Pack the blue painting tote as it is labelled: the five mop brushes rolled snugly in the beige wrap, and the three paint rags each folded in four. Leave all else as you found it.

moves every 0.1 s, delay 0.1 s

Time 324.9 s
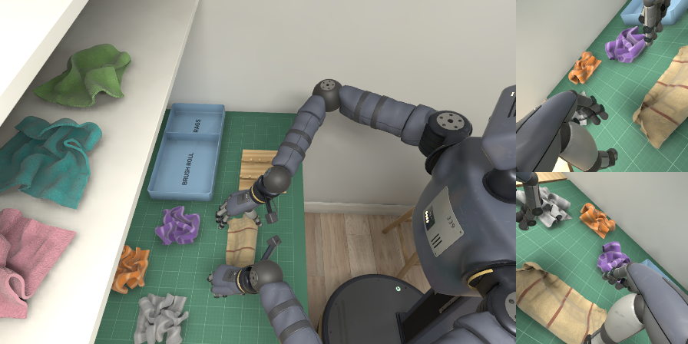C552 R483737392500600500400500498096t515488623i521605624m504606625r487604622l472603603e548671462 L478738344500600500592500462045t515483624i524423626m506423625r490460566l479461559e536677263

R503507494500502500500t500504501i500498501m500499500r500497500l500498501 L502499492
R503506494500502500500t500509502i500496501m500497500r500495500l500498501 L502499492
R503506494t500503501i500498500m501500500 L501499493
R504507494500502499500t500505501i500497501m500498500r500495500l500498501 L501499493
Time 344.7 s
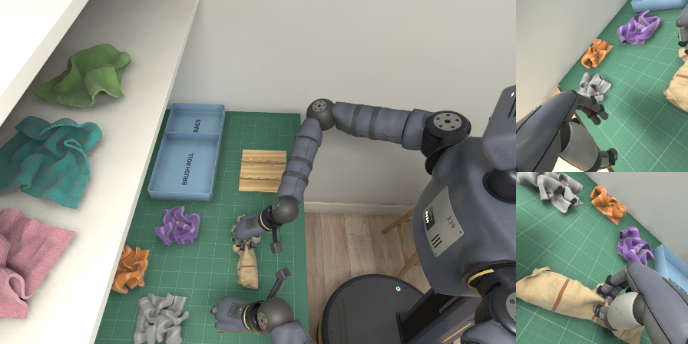C552 R489754383501600500400501508000t516543623i521558625m504557624r487553622l472556609e544682452 L482735322500600500592500462045t515483624i524423626m506423625r490460566l479461559e548674245

hold
hold
R499501500
Rt500504498i499495498m500499500r500501500l500501500
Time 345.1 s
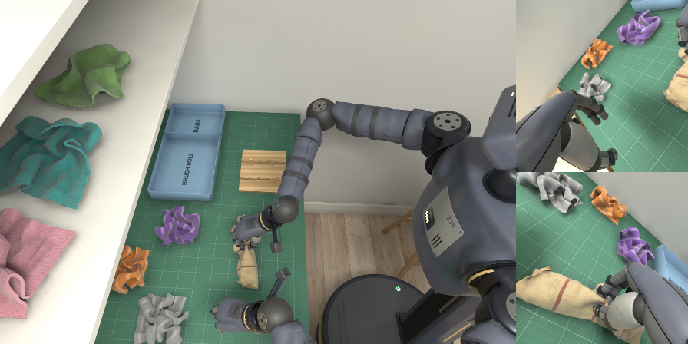C552 R489754383501600500400501508000t516543623i521558625m504557624r487553622l472556609e544682452 L482736322500600500592500462045t515483624i524423626m506423625r490460566l479461559e548673245

R498500500t500496501i499499500m500501501r500504500l500504500
R498500500t499489502i500503500m500504501r500508500l500507500
R498500500t499488502i500505500m500505501r500508500l500507500
R498501501l501505500
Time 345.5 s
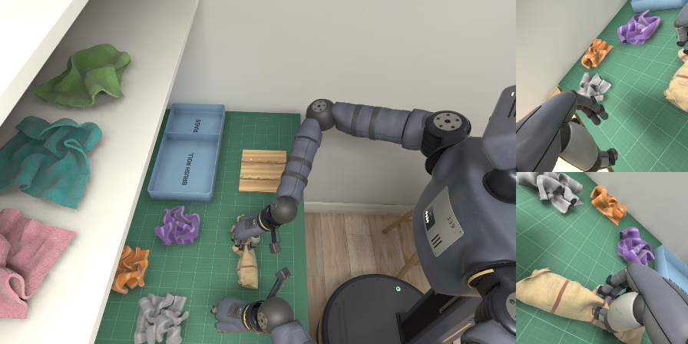C552 R488754383501600500400501508007t515537624i521559625m504559625r487559621l472560609e544682452 L482736322500600500592500462045t515483624i524423626m506423625r490460566l479461559e548674245

R498500501t500494500i500505500m500504500r500505500l501505500
R498500500
R498500500t500496500i500504500m500504500r500505500l500505500
R498500500t500497500i500503500l500504500
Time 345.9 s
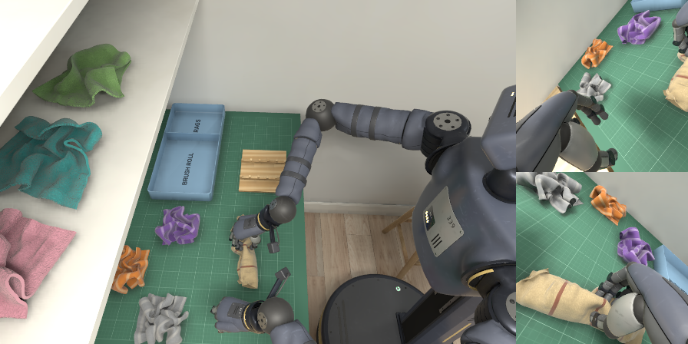C552 R487754383501600500400501508020t515529624i521564625m504564625r487565621l473566609e544682452 L482736322500600500592500462045t515483624i524423626m506423625r490460566l479461559e548673245

R498500500t500495500i500505500m500505500r500505500l500505500
R498500500
Rt500495500i500505500m500505500r500505500l500505500
R498500500
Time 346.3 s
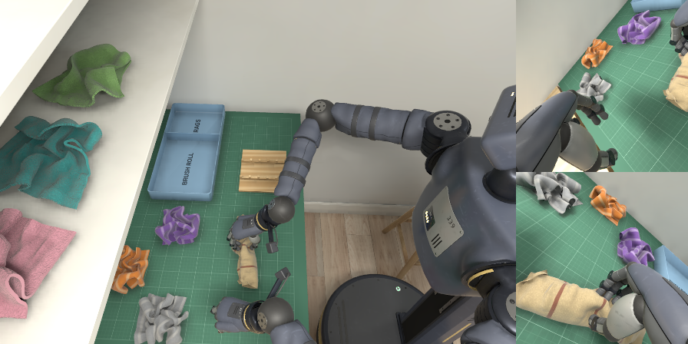C552 R486754383501600500400501508029t515525624i521569625m504569625r487570622l473571609e544682452 L482736322500600500592500462045t515483624i524423626m506423625r490460566l479461559e548673245

R498500500t500495500i500505500m500505500r500505500l500505500
R498500500i500503500
hold
hold
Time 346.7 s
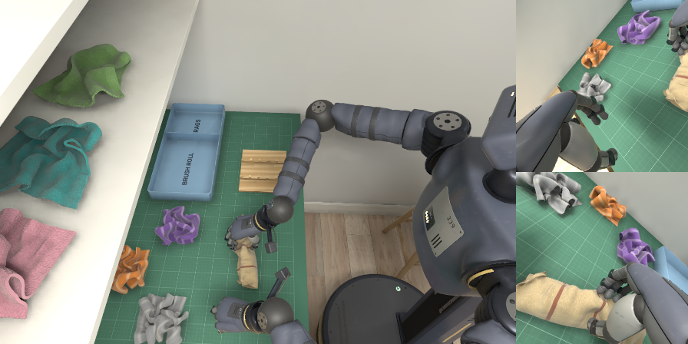C552 R486754383501600500400501508039t514520624i521574625m504574625r487575622l473576609e544682451 L482736322500600500592500462045t515483624i524423626m506423625r490460566l479461559e548673245

hold
R501493501500500503500t501497500i500503500m500502500r500502500l500503500
R501486501501500505500t501496500i500504500m500504500r500503500l500504500
R501483502501500506500t500495500i500505500m500505500r500504500l500505500
R502484503500500507500
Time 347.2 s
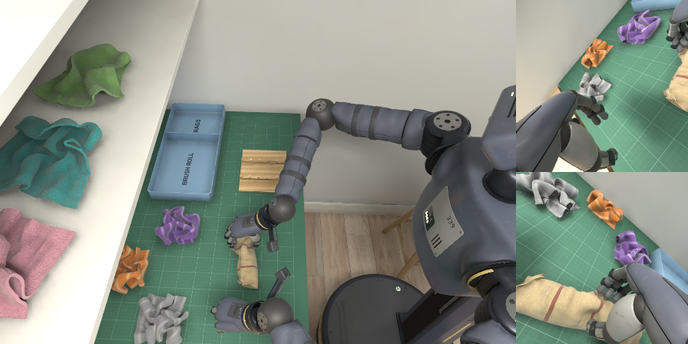C552 R486751383498600500400498508044t515518624i521576625m504576625r487577622l473579609e544681452 L482736322500600500592500462045t515483624i524423626m506423625r490460566l479461559e548673245

R508487504500499508500t500496500i500504500m500504500r500504500l500504500
R514489505501498508500t500497500i500503500r500504500
R520493507501496508500t500496500i500504500m500504500r500504500l500504500e510498516
R524496508500495509500t500497500r500503500e512499517
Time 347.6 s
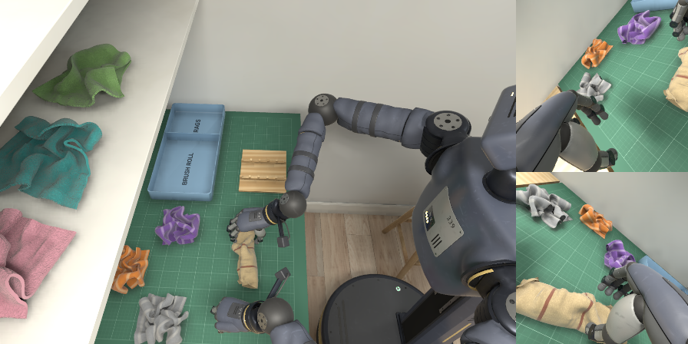C552 R488745385486599501401486507053t515513624i521581625m504581625r487581622l472584609e546680457 L482736322500600500592500462045t515483624i524423626m506423625r490460566l479461559e548674245

R526497508500496509500t500496500i500504500m500504500r500504500l500503500
R526497508500496508500t500496500l500502500
R525497508500496508500t500496500i500504500m500503500r500504500l501500500
R523497508500496508500i500502500m500502500l500501500
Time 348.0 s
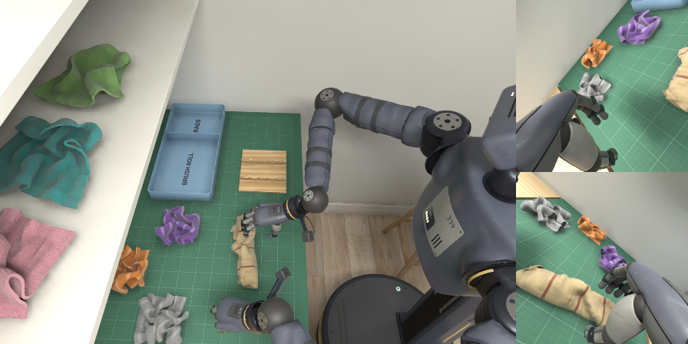C552 R499743388473596500404473500061t515509624i521585625m504585625r487586622l472588609e552681464 L482736322500600500592500462045t515483624i524423626m506423625r490460566l479461559e548673245

R515499505500497505500l500502500
Rl500502500
Rl500501500
hold
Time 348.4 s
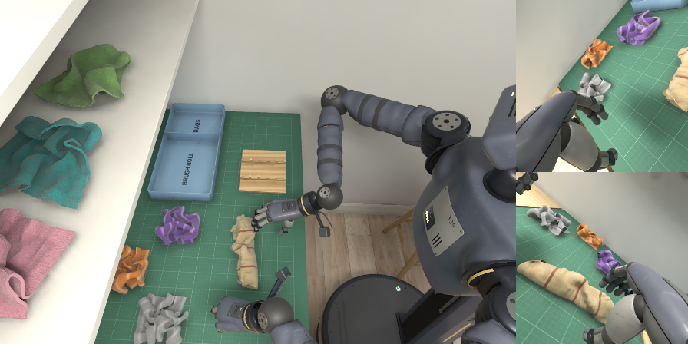C552 R505742390465594499406465496065t515506624i521587625m504587625r487588622l472590609e557683469 L482735323500600500592500462045t515483624i524423626m506423625r490460566l479461559e548673245

R499501499t500501500r500499500l500499500
R493504498
R486508496i500499500r500498500l500499500e493501492
R482510495t500505500i500497500m500498500e491500490
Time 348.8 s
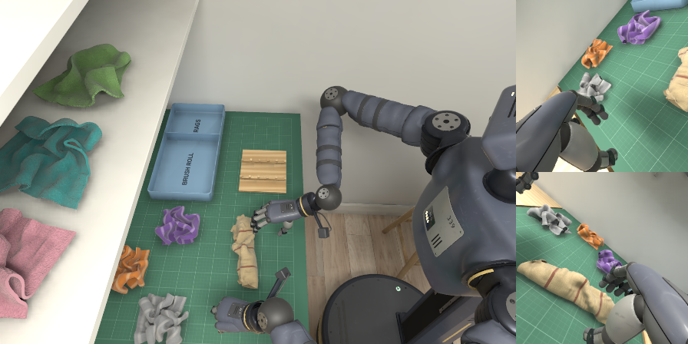C552 R504743390466594499406466496065t515507624i521587625m504587625r487587622l472589609e556683468 L482735322500600500592500462045t515483624i524423626m506423625r490460566l479461559e548673245

R481510495t500501500i500499500m500500501l500499500
R482510495t500505500i500497500m500498500
R483510495t500501500i500499500m500499500r500499500l500499500
R483509495t500499500m500498500
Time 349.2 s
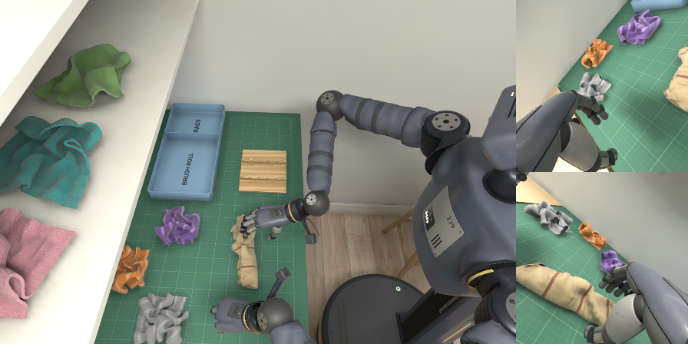C552 R496748388466594499406466496061t515509624i521585625m504586626r487586622l472588609e553684464 L482736322500600500592500462045t515483624i524423626m506423625r490460566l479461559e548673245

R484508496t500498500m500499500
R488505497
R492503499
R494502499
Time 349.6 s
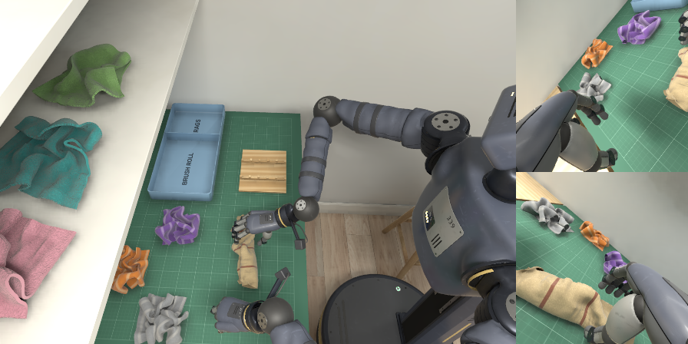C552 R489751386466594499406466496060t515509624i521584625m504584625r487585622l472587609e551686460 L482736322500600500592500462045t515483624i524423626m506423625r490460566l479461559e548673245

R495502499
R495501499
R494501500
R494501500e497497497
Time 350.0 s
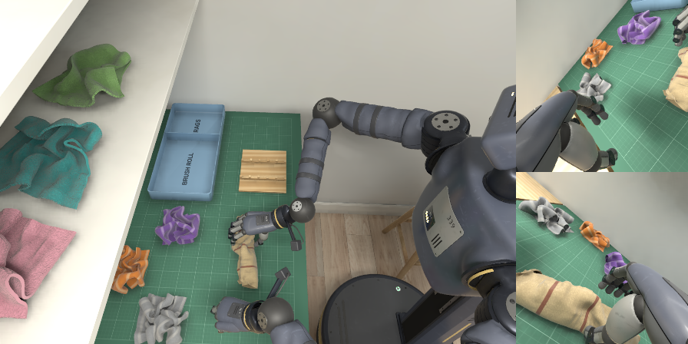C552 R486752385466594499406466496060t515509624i521584625m504584625r487585622l472587609e550686459 L482736322500600500592500462045t515483624i524423626m506423625r490460566l479461559e548673245

R494500500t500501500i500499500r500499500l500499500
R494498500
R494498500r500497500l500498500
R494498499m500499500r500499500l500499500
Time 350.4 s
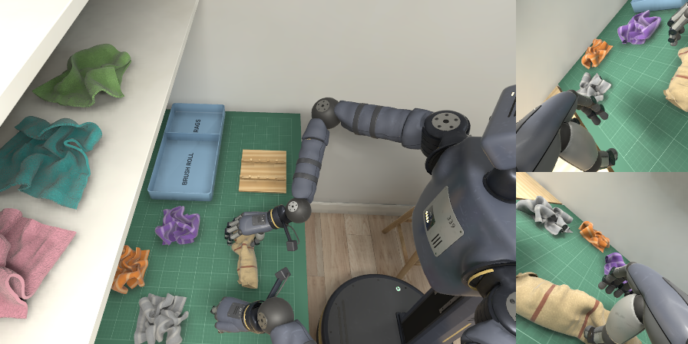C552 R484752386466594499406466496059t515509624i521583625m504584625r487585622l472586609e549686458 L482736322500600500592500462045t515483624i524423626m506423625r490460566l479461559e548673245

R493498499r500498500l500498500
R493498500t500501500r500501500l500501500
R494499500r500498500l500499500
R494499500t500501500m500499500r501500500l500501500
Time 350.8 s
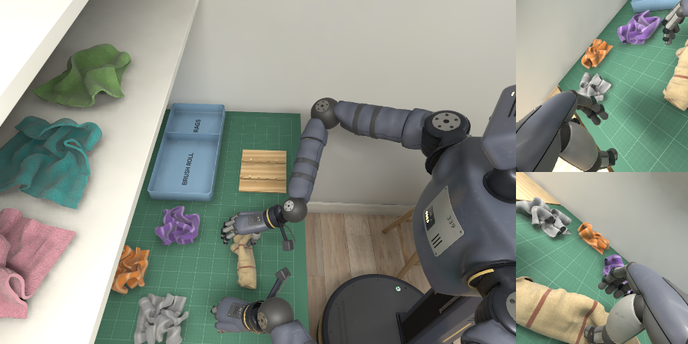C552 R481752385466594499406466496059t515510624i521583625m504584625r487583622l472584609e548685457 L482736322500600500592500462045t515483624i524423626m506423625r490460566l479461559e548673245

R494499500r500498500l500498500
R494500500r500501500l500501500
R494500500r500499500l500498500
R494500500t500501500i500499500r500501500l500501500
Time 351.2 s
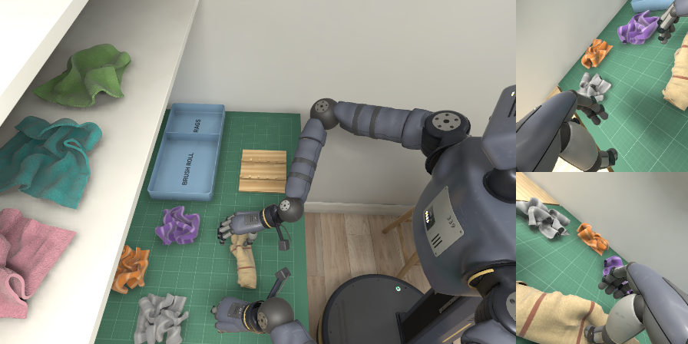C552 R478751385466594499406466496058t515510624i521583625m504583625r487582622l472584609e548685457 L482736322500600500592500462045t515483624i524423626m506423625r490460566l479461559e548673245

R494500500t500502500
R496500500
hold
Rt500502500
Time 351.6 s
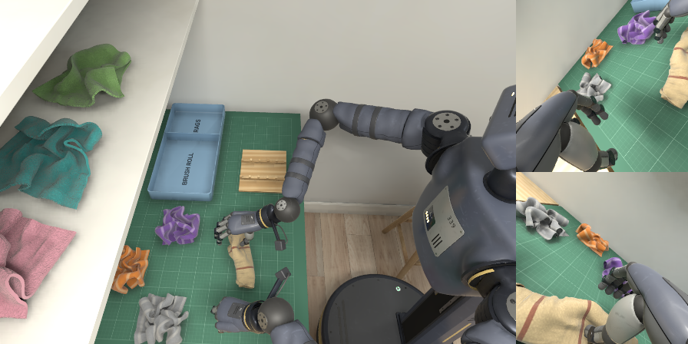C552 R476751385466594499406466496057t515511624i521582625m504583625r487583622l472585609e547685456 L482735322500600500592500462045t515483624i524423626m506423625r490460566l479461559e548673245

hold
hold
hold
hold
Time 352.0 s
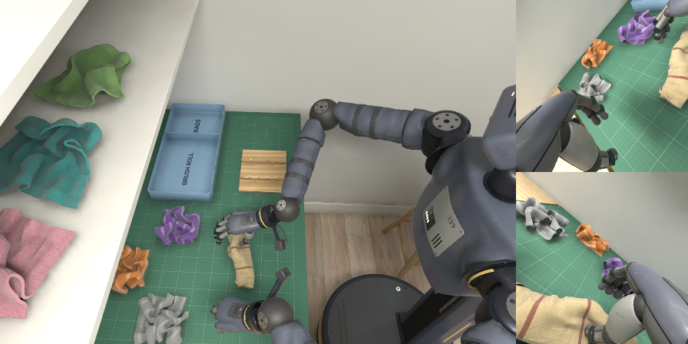C552 R476751385466594499406466496056t515512624i521582625m504583625r487583622l472585609e547685456 L482735322500600500592500462045t515483624i524423626m506423625r490460566l479461559e548673245

hold
hold
hold
hold
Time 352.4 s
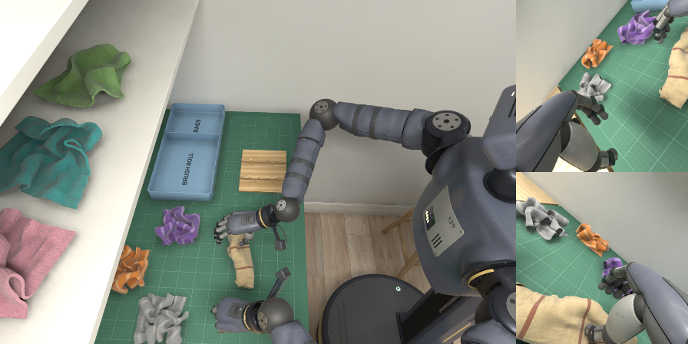C552 R476751385466594499406466496056t515512624i521582625m504583625r487583622l472585609e547685456 L482735322500600500592500462045t515483624i524423626m506423625r490460566l479461559e548673245

hold
hold
hold
hold
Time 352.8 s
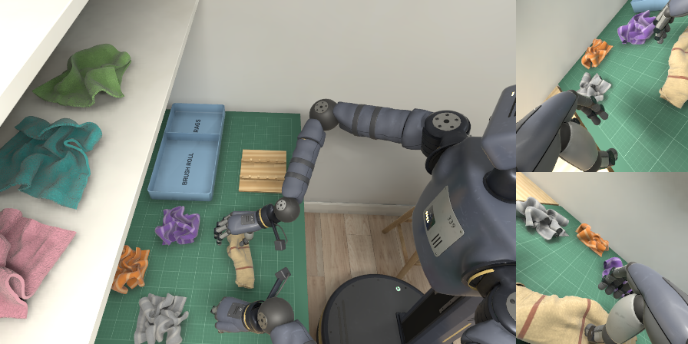C552 R476751385466594499406466496056t515512624i521582625m504583625r487583622l472585609e547685456 L482735322500600500592500462045t515483624i524423626m506423625r490460566l479461559e548673245

Rt501500500
hold
hold
hold
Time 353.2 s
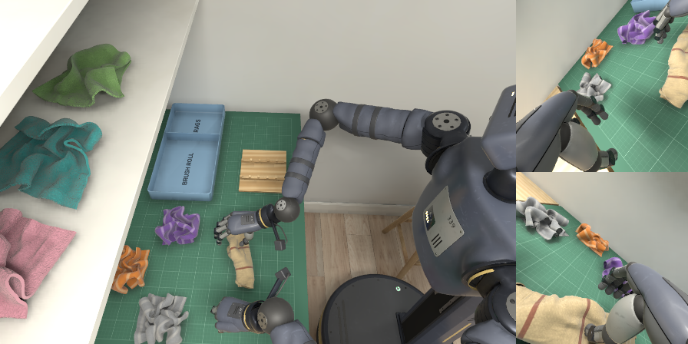C552 R476751385466594499406466496056t515512624i521582625m504583625r487583622l472585609e547685456 L482735322500600500592500462045t515483624i524423626m506423625r490460566l479461559e548673245

hold
hold
hold
hold
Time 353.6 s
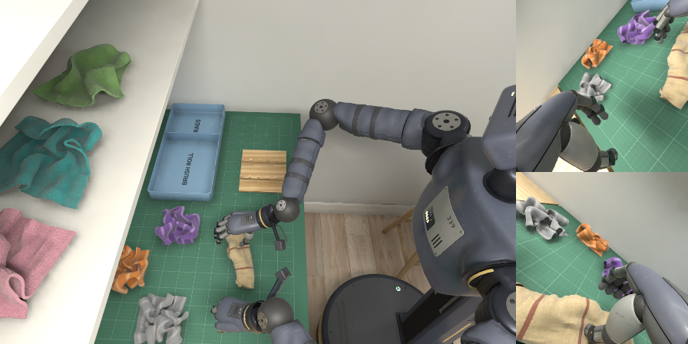C552 R476751385466594499406466496056t515511624i521582625m504583625r487583622l472585609e547685456 L482735322500600500592500462045t515483624i524423626m506423625r490460566l479461559e548673245

hold
R498502499t500501500i500499500r500497500l500497500
R496503499
R494503500t500506500i500497500m500498500r500494500l500495500e497498496
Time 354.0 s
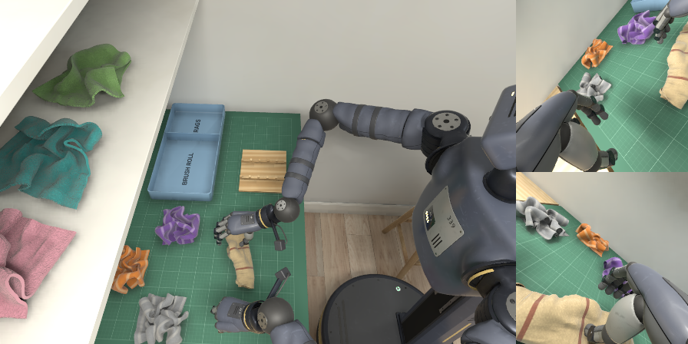C552 R476752385466594499406466496056t515511624i521582625m504583625r487583622l472584609e547685456 L482735322500600500592500462045t515483624i524423626m506423625r490460566l479461559e548673245

R494503500t500510500i500495500m500497500l500496500
R494501500t501514498i500493499m500495499
R494501500t500498500i500501500m500499500r500503500l500503500
R493501499i500503500
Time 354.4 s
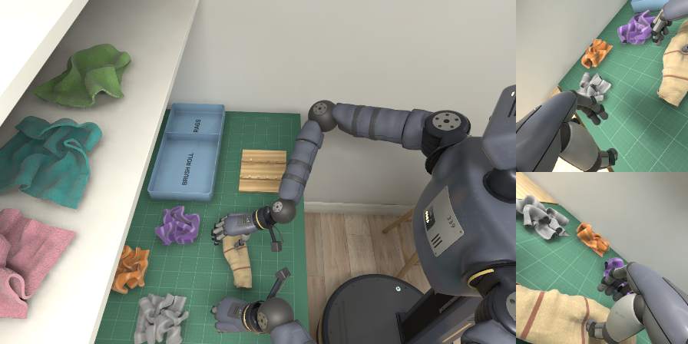C552 R473753385466594499406466496044t515520624i521577625m504580625r487577622l472579609e546685454 L482736322500600500592500462045t515483624i524423626m506423625r490460566l479461559e548673245

R493501499r500503500l500503500
R494500499i500501500
R494500499i500499500m500499500l500499500
R493501499i500499500
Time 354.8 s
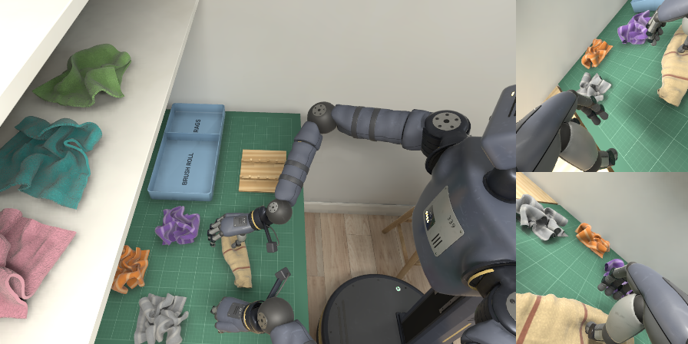C552 R470753385466594499406466496051t515514624i521580625m504580625r487580622l472583609e545685453 L482736322500600500592500462045t515483624i524423626m506423625r490460566l479461559e548673245

R493501499
hold
R499500500t500501500
hold
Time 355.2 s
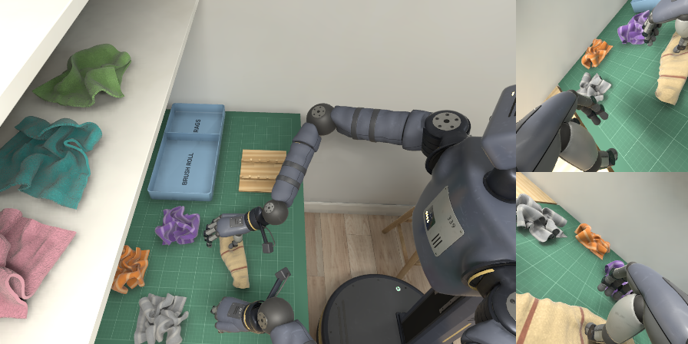C552 R468753384466594499406466496051t515513624i521579625m504579625r487580622l472582609e545685451 L482735322500600500592500462045t515483624i524423626m506423625r490460566l479461559e548673245

hold
Rt499501500
hold
Rt499501500
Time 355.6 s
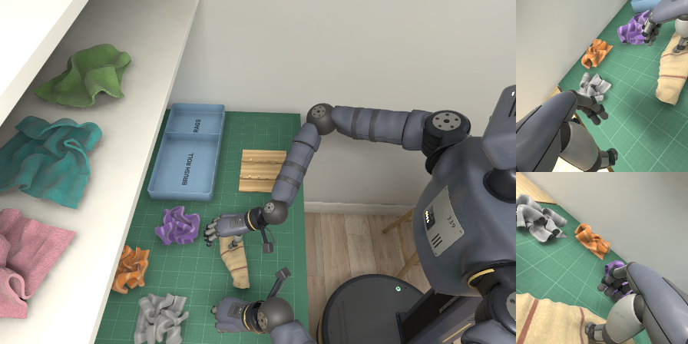C552 R468753384466594499406466496050t515514624i521579625m504579625r487580622l472582609e545685451 L482735322500600500592500462045t515483624i524423626m506423625r490460566l479461559e548673245

hold
R500499500500500501500t500501500r500497500l500497500
R502492500500499503500t500506500i500497500m500498500r500493500l500494500
R505484499500498505500t501510499i500495500m500497499
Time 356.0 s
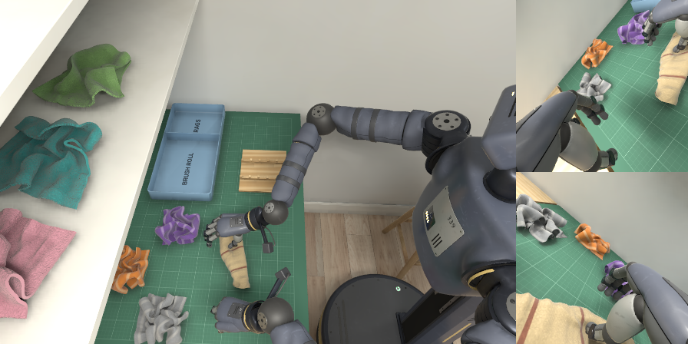C552 R468753384466594499406466496050t515514624i521579625m504579625r487580622l472581609e545685451 L482735322500600500592500462045t515483624i524423626m506423625r490460566l479461559e548673245

R511482499499497505500t501514498i500493499m500496499e504493511
R517485498499497505500t500501500i500499500m500499500
R523492498500498504500t499495501m500499501r500502500l500502500
R526498498500498503500t499494501i500501501m500498501r500501500l500501500
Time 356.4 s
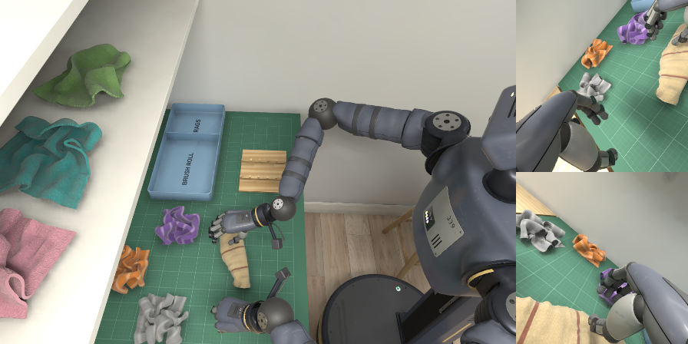C552 R472746384459591497409459493034t516526623i521573625m504576625r487574622l472576609e547683456 L482736322500600500592500462045t515483624i524423626m506423625r490460566l479461559e548674245

R527502498500498503500m500498500e508505509
R526504497500498502500e506505506
R517508498500499501500e504506503
R506512499
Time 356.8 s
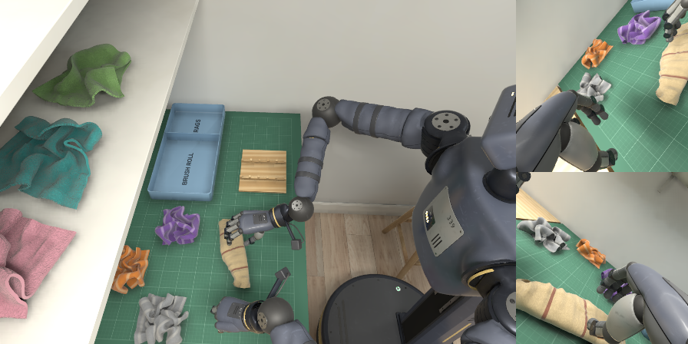C552 R483746382455589495411455490040t515520624i521575626m504574625r487575622l472577609e550686460 L482735322500600500592500462045t515483624i524423626m506423625r490460566l479461559e548673245

R500513499
R498512499
R495508499
R494504499
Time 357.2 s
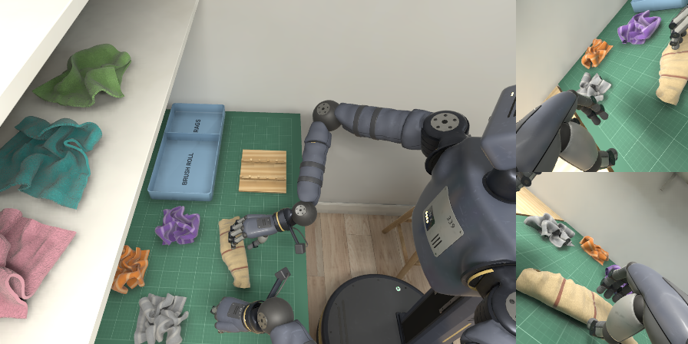C552 R484751382455589495411455490040t515520624i521574626m504574625r487575622l472577609e550689459 L482736322500600500592500462045t515483624i524423626m506423625r490460566l479461559e548674245

R492502499
R492501499
R492500499
R493499499
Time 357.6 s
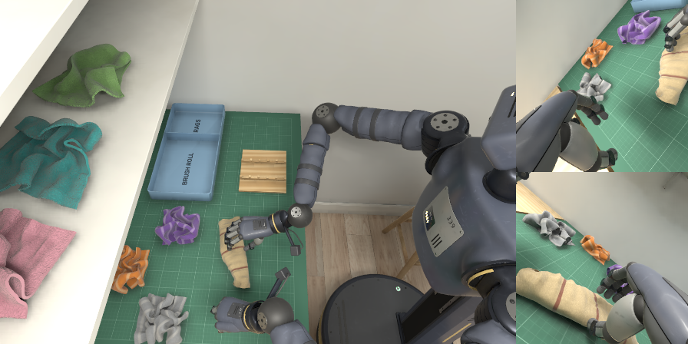C552 R481753382455589495411455490040t515520624i521574626m504574625r487575622l472577609e550690457 L482735322500600500592500462045t515483624i524423626m506423625r490460566l479461559e548674245

R493499499
R492499499t501500500e496496496
R492499499
R492499499
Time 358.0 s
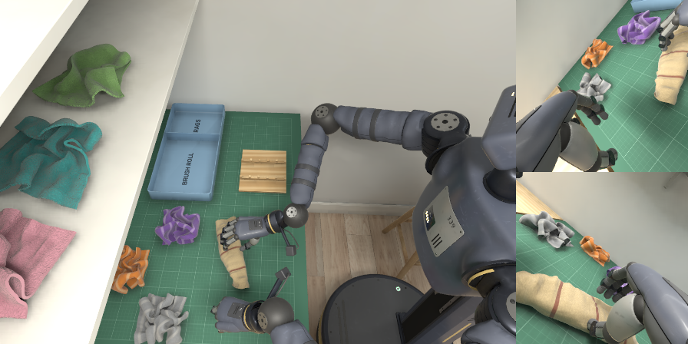C552 R478752381455589495411455490040t514519624i521574626m504574625r487575622l472577609e549689456 L482735322500600500592500462045t515483624i524423626m506423625r490460566l479461559e548673245

R492499499
R492499499
R492501499
R491502499
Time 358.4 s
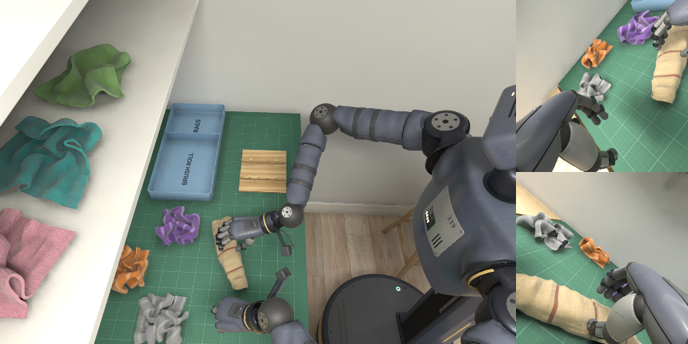C552 R475751381455589495411455490040t515519624i521574626m504574625r487575622l472577609e547688454 L482735322500600500592500462045t515483624i524423626m506423625r490460566l479461559e548673245

R492502499
R492500499
R493500499
R492500499
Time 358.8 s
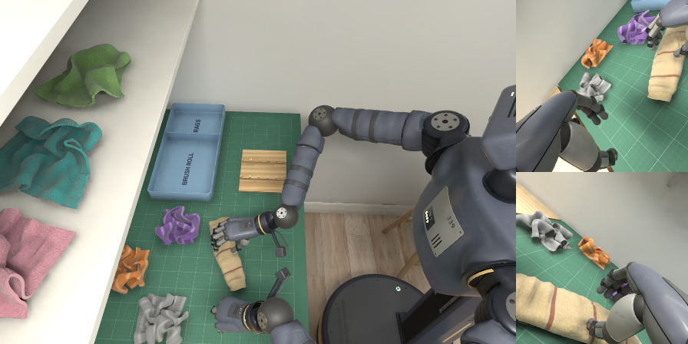C552 R471752380455589495411455490040t515519624i521574626m504574625r487575622l472577609e547689453 L482736322500600500592500462045t515483624i524423626m506423625r490460566l479461559e548673245

R492500499
R492501499
R492501499e496497495
R493501499
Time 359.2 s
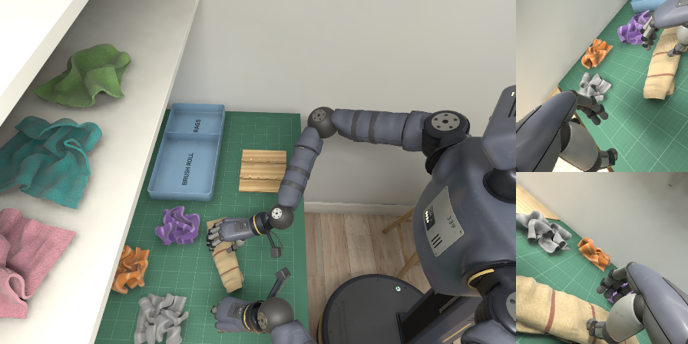C552 R468752380455589495411455490040t515519624i521574626m504574625r487575622l472577609e546689451 L482735322500600500592500462045t515483624i524423626m506423625r490460566l479461559e548673245

R492500499
R493501499
R493501499
R493501499
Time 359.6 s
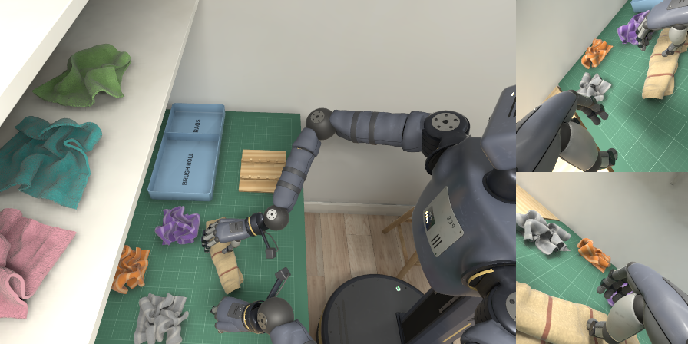C552 R464753380455589495411455490040t515519624i521574626m504574625r487575622l472577609e544688449 L482735322500600500592500462045t515483624i524423626m506423625r490460566l479461559e548674245

hold
hold
hold
hold
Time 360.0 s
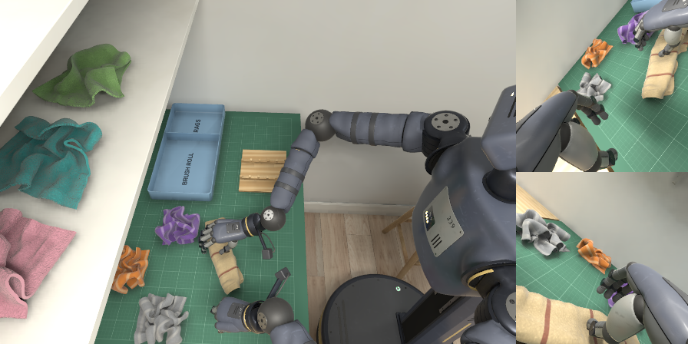C552 R463753379455589495411455490040t515519624i521574626m504574625r487575622l472577609e544688448 L482736322500600500592500462045t515483624i524423626m506423625r490460566l479461559e548673245

hold
R500492501498499496500t500498500i500503500m500503500r500503500l501503500 L500500500500499500500
R500485502496497492500t500496500i500504500m500504500r500504500l501504500 L500500501501498500500
R501482503495496491500t500495500i500505500m500505500r500505500l500505500 L500501502502498500500
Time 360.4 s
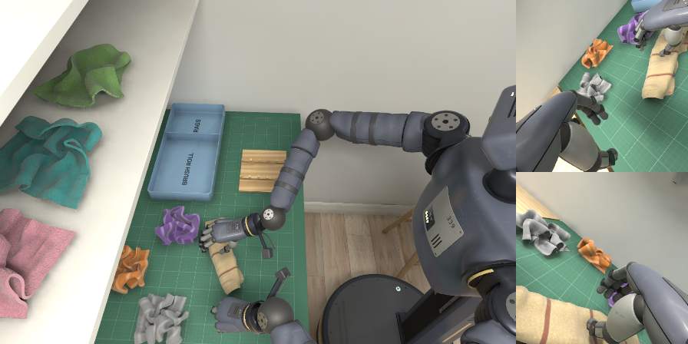C552 R463752379457590494410457490041t515519624i521575626m504575625r487575622l472577609e544687449 L482736322500600500593500462045t515483624i524423626m506423625r490460566l479461559e548674245

R502485504496496490500 L500501503502497500500i500499500m500499500
R501490504496496489500t500495500i500504500m500504500r500505500l500504500e497475505 L500501506502495500500
R501494504497496488500 L499502509502494500500t500501500m500498500
R500496505497496488500t500495500i500505500m500505500r500505500l501503500 L499503510503494499500m500499500
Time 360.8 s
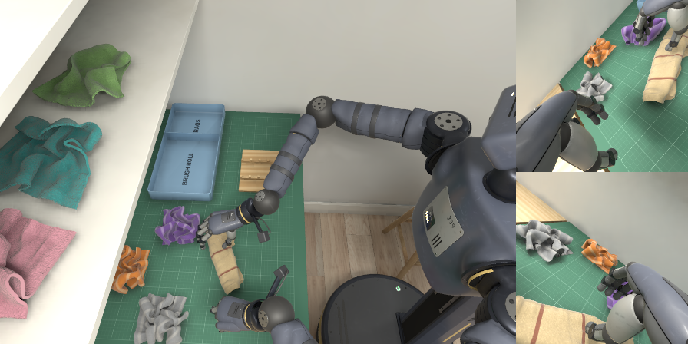C552 R464746380471595486406470487051t515514624i521580626m504580625r487580622l472583609e543678452 L482736324500600503594501467046t515483624i524423626m506423625r490460566l479461559e547675246

R500496505497496488500t500497500i500503500m500503500l500503500 L499503509503494499500t500502500i500499500m500499500
R501497505497496488500t500495500i500506500m500506500r500505500l500505500 L499503509503494500500m500499500
R501497505497496488500t500497500i500503500m500503500r500503500 L499503511504494500500t501502500i500498500m500498500
R501498504498496489500t500494500i500505500m500505500r500505500l500505499 L499505514504492500500
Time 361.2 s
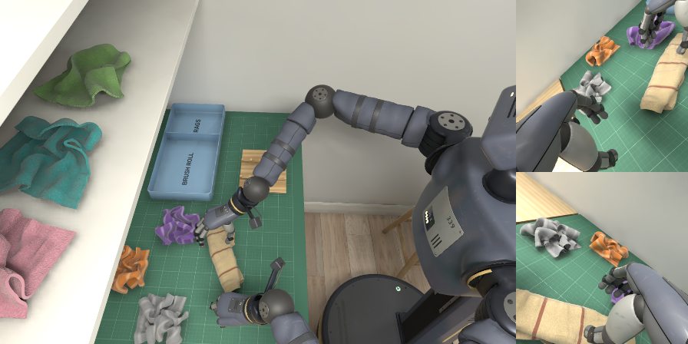C552 R465745382490597480403486482060t515509624i521585626m504585625r487586622l472588609e542668452 L482737328501600507597501476048t514485624i524422626m506422625r490460566l479461559e545677249

R501498504498497491500t500496500 L498508517504490501500t500503500i500497500m500498500
R501499504498498493500t500495500i500504500m500504500r500504500l500503499e498492496 L497510523506488501500t500502500
R501500503499498494500i500504500m500504500r500503500l500502499e499495497 L497513527506487501500t500503500i500497500m500497500
R501501502499498494500t500497500r500503500l500503499 L497514529506486502500
